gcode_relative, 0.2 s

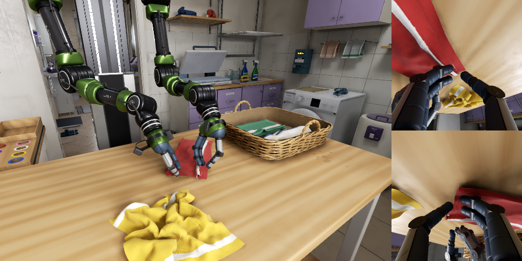R 591 69 902, 17 38 -91, -95 30 -5, 13, tips 0 -16 146, 12 14 146, -12 14 146. L 628 162 921, 21 -36 -91, 92 38 6, 14, tips 0 16 146, 12 -15 147, -12 -15 146. Base. Camera 1123 -159 1263, -81 46 -36, 50 87 0

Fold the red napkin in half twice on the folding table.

T1 G91 G1 X0.0 Y0.0 Z0.0 A0.0 B0.0 C0.0 S14.0
T1 M100 (index) 0.0 0.6 0.9
T2 G91 G1 X-4.0 Y0.7 Z-3.5
